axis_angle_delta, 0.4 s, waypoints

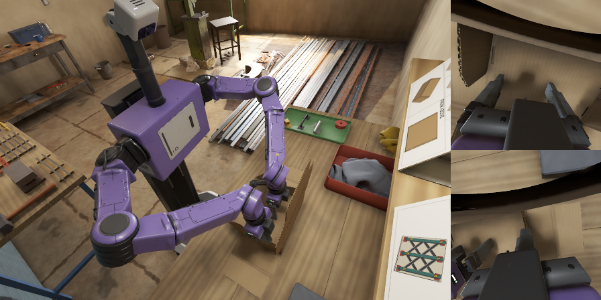R 543 -145 79, 30 -1 -95, -2 -100 0, 0. L 521 21 16, 9 0 -100, 4 -100 0, 90. Base. Camera 649 -418 815, -44 56 -71, 85 51 -13

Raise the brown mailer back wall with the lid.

right position: 0.0 0.0 -1.2; rotation: -0.04 1.00 -0.02 1.4; gripper: 0.0
left position: -1.4 0.3 3.0; rotation: 0.03 0.12 -0.99 15.3
base: 0.0 0.0 0.0
